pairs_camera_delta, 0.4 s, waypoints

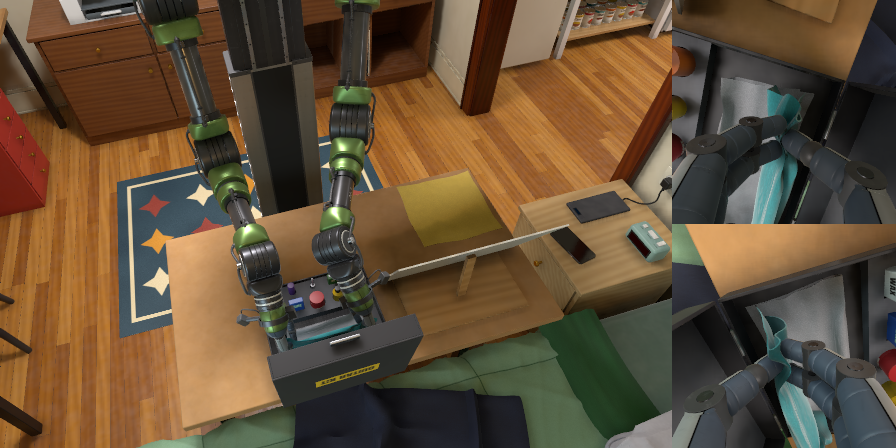R -111 274 1180, 19 64 74, -11 -74 67, 0, tips 0 -8 146, 12 5 147, -12 5 148. L 67 228 1206, 17 61 78, 47 64 -61, 0, tips 0 7 144, 12 -7 146, -12 -8 145. Base. Camera 1198, -4 -63 -77

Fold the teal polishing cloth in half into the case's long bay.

R: position x=-5 y=-31 z=-27 rotation rx=-1.2 ry=+0.5 rz=+0.3 thumb thumb_x=+0 thumb_y=+14 thumb_z=-6 index index_x=+0 index_y=-10 index_z=-5 middle middle_x=+0 middle_y=-12 middle_z=-6 | L: position x=-3 y=-31 z=-25 rotation rx=-0.9 ry=+0.3 rz=-0.2 thumb thumb_x=+0 thumb_y=-7 thumb_z=-3 index index_x=+0 index_y=+5 index_z=-2 middle middle_x=+0 middle_y=+5 middle_z=-2 | base forward=+0 left=+0 turn_left=+0.0
